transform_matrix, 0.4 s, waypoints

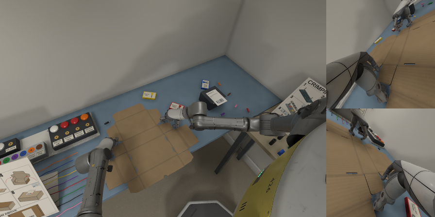R 587 -210 9, 18 9 -98, 87 44 20, 27, tips 15 21 122, 16 81 124, 7 47 80, -11 43 71. L 691 109 9, 9 -18 -98, -44 87 -20, 28, tips 15 -20 122, 17 -81 123, 6 -47 80, -11 -44 71. Base. Camera 224 261 927, 40 -46 -79, -74 -67 2
right matrix: -0.453 0.873 0.183 0.587 0.892 0.443 0.090 -0.210 -0.002 0.204 -0.979 0.009; gripper: 0.027; thumb: 0.015 0.021 0.122; index: 0.016 0.081 0.124; middle: 0.007 0.047 0.080; ring: -0.011 0.043 0.071
left matrix: -0.891 -0.444 0.095 0.691 -0.454 0.873 -0.177 0.109 -0.004 -0.201 -0.980 0.009; gripper: 0.028; thumb: 0.015 -0.020 0.122; index: 0.017 -0.081 0.123; middle: 0.006 -0.047 0.080; ring: -0.011 -0.044 0.071
base: 0.000 0.000 0.000

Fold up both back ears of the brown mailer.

right matrix: -0.451 0.873 0.184 0.591 0.892 0.442 0.090 -0.202 -0.002 0.205 -0.979 0.007; gripper: 0.032; thumb: 0.014 0.016 0.124; index: 0.017 0.081 0.123
left matrix: -0.891 -0.443 0.096 0.688 -0.454 0.873 -0.181 0.098 -0.003 -0.205 -0.979 0.007; gripper: 0.029; thumb: 0.015 -0.019 0.124; index: 0.017 -0.082 0.123; ring: -0.011 -0.044 0.072
